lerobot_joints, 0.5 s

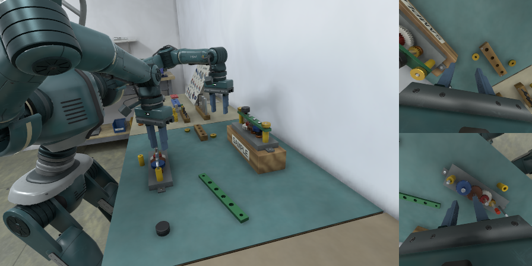R joints 118 17 -109 114 -69 71 22, 346 -16 109, 1 0 -100, -92 40 -1, 34. L joints 108 47 -105 88 -77 89 -81, 511 265 131, 0 0 -100, -86 51 0, 48. Torso joints 347. Base. Camera 593 -595 384, -18 91 -37, 98 16 -8
{"right_j1.pos": 118.5, "right_j2.pos": 16.7, "right_j3.pos": -109.4, "right_j4.pos": 113.9, "right_j5.pos": -68.7, "right_j6.pos": 70.7, "right_j7.pos": 22.2, "right_grip.pos": 31, "left_j1.pos": 108.4, "left_j2.pos": 46.5, "left_j3.pos": -104.9, "left_j4.pos": 87.7, "left_j5.pos": -77.3, "left_j6.pos": 89.4, "left_j7.pos": -81.4, "left_grip.pos": 43, "t1.pos": 346.6, "forward.pos": 0.0, "left.pos": 0.0, "turn_left.pos": 0.0}

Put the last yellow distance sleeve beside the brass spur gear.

{"right_j1.pos": 123.3, "right_j2.pos": 1.7, "right_j3.pos": -109.1, "right_j4.pos": 121.2, "right_j5.pos": -67.2, "right_j6.pos": 59.7, "right_j7.pos": 70.6, "right_grip.pos": 31, "left_j1.pos": 107.5, "left_j2.pos": 46.1, "left_j3.pos": -105.0, "left_j4.pos": 85.4, "left_j5.pos": -77.7, "left_j6.pos": 89.1, "left_j7.pos": -85.6, "left_grip.pos": 43, "t1.pos": 347.6, "forward.pos": 0.0, "left.pos": 0.0, "turn_left.pos": 0.0}
